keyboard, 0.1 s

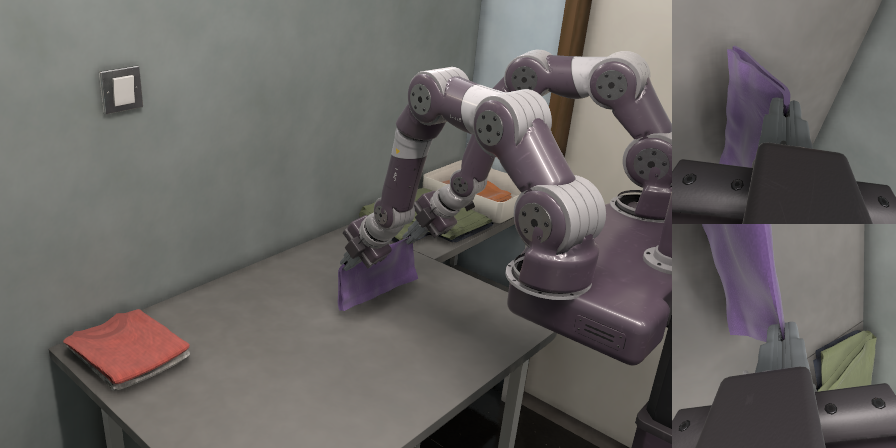R 199 752 1518, -47 80 37, -55 -59 59, 4. L 48 747 1375, -36 79 49, -58 -61 55, 4. Base. Camera 1667, 1 43 90, 100 -2 0

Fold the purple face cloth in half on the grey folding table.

R> a1 f2 i2 j1 x2 L> d1 f2 i2 j2 x4
